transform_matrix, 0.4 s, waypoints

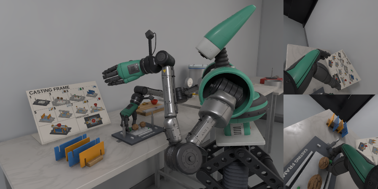R 513 39 37, -1 1 -100, 48 88 0, 21, tips 16 29 125, 24 64 126, 7 65 125, -10 42 58, -22 41 52. L 465 253 373, 68 -70 -23, -69 -71 14, 96, tips 15 12 123, 21 -106 124, 4 -106 125, -13 -107 122, -28 -104 102. Base. Camera 114 1027 455, 31 -93 -21, -95 -30 -4
right matrix: -0.877 0.481 -0.006 0.513 0.481 0.877 0.008 0.039 0.008 0.004 -1.000 0.037; gripper: 0.021; thumb: 0.016 0.029 0.125; index: 0.024 0.064 0.126; middle: 0.007 0.065 0.125; ring: -0.010 0.042 0.058; little: -0.022 0.041 0.052
left matrix: 0.259 -0.687 0.679 0.465 -0.064 -0.714 -0.698 0.253 0.964 0.137 -0.228 0.373; gripper: 0.096; thumb: 0.015 0.012 0.123; index: 0.021 -0.106 0.124; middle: 0.004 -0.106 0.125; ring: -0.013 -0.107 0.122; little: -0.028 -0.104 0.102
base: 0.000 0.000 0.000

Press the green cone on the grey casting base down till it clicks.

right matrix: -0.877 0.481 -0.005 0.513 0.481 0.877 0.008 0.040 0.008 0.004 -1.000 0.053; gripper: 0.022; thumb: 0.015 0.027 0.125; index: 0.024 0.066 0.126; middle: 0.006 0.065 0.126; ring: -0.010 0.041 0.063; little: -0.021 0.039 0.058
left matrix: 0.258 -0.687 0.679 0.465 -0.064 -0.714 -0.698 0.253 0.964 0.136 -0.228 0.373
